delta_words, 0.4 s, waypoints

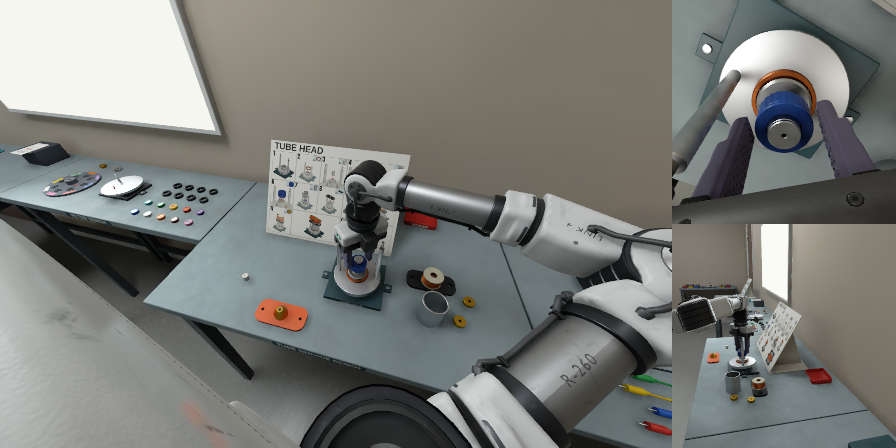R 56 446 354, 0 100 0, 90 0 44, 49. Base. Camera 543, 0 68 74, 100 0 0

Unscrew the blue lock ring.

R left 1 near 1 ccw 21 close 18
